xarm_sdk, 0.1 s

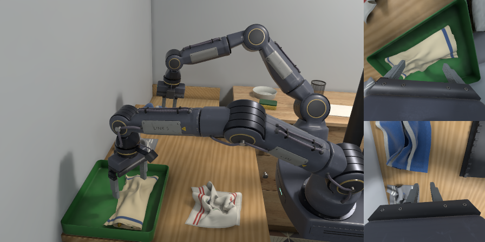R 617 -246 119, 11 -7 -99, -99 -13 -10, 30. L 659 217 83, 1 -6 -100, 53 84 -5, 100. Base. Camera 418 987 706, 10 -88 -46, -99 -13 2
right.set_servo_cartesian([617.4, -245.8, 118.9, -174.3, -4.5, -83.2])
right.set_gripper_position(231)
left.set_servo_cartesian([658.6, 216.8, 83.2, -177.4, 2.6, 147.8])
left.set_gripper_position(773)
base.move(0.0, 0.0, 0.0)

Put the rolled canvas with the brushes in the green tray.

right.set_servo_cartesian([620.1, -299.0, 116.4, -175.5, -8.8, -82.0])
left.set_servo_cartesian([660.2, 212.6, 78.8, -177.5, 1.5, 156.8])
base.move(0.0, -0.2, 0.0)
